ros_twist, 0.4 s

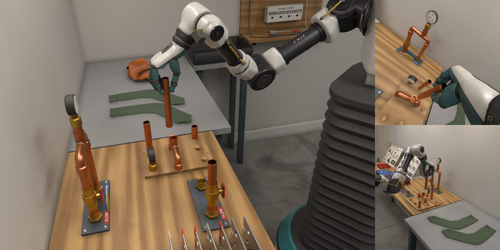R 560 -483 1055, 1 0 -100, 81 -58 1, 14, tips 15 31 124, 21 61 126, 3 61 125, -13 54 122, -28 57 109. Base. Camera 1144 163 1447, -62 -60 -52, -68 74 -4

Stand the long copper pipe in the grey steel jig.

twist: {linear: {x: 0.042, y: 0.220, z: -0.050}, angular: {x: 0.00, y: -0.03, z: 0.00}}
gripper: {position: 0.000}
thumb: {thumb_x: 0.000, thumb_y: 0.000, thumb_z: 0.000}
index: {index_x: 0.000, index_y: 0.000, index_z: 0.000}
middle: {middle_x: 0.000, middle_y: 0.000, middle_z: 0.000}
ring: {ring_x: 0.000, ring_y: 0.000, ring_z: 0.000}
little: {little_x: 0.000, little_y: 0.000, little_z: 0.000}
cmd_vel: {linear: {x: 0.000, y: 0.000}, angular: {z: 0.000}}
